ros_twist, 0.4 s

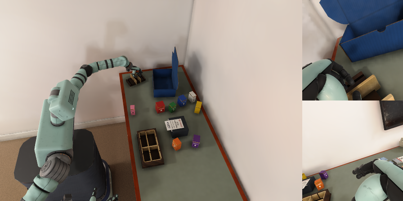R 313 -388 1040, 43 77 -46, 87 -49 0, 81, tips 13 -10 103, 18 89 104, 3 90 105. L 601 578 807, 10 -26 -96, -94 -33 0, 7, tips 15 -25 90, 15 -53 92, 6 -36 62. Base. Camera 452 -696 1956, 13 65 -75, 98 -20 0

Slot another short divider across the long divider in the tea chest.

right_twist: {linear: {x: 0.000, y: 0.000, z: 0.000}, angular: {x: 0.00, y: 0.00, z: 0.00}}
right_gripper: {position: 0.081}
right_thumb: {thumb_x: 0.000, thumb_y: 0.000, thumb_z: 0.000}
right_index: {index_x: 0.000, index_y: 0.000, index_z: 0.000}
right_middle: {middle_x: 0.000, middle_y: 0.000, middle_z: 0.000}
left_twist: {linear: {x: 0.004, y: -0.007, z: -0.025}, angular: {x: 0.00, y: 0.00, z: 0.00}}
left_gripper: {position: 0.007}
left_thumb: {thumb_x: 0.000, thumb_y: 0.000, thumb_z: 0.000}
left_index: {index_x: 0.000, index_y: 0.000, index_z: 0.000}
left_middle: {middle_x: -0.001, middle_y: 0.000, middle_z: 0.003}
cmd_vel: {linear: {x: 0.000, y: 0.000}, angular: {z: 0.000}}
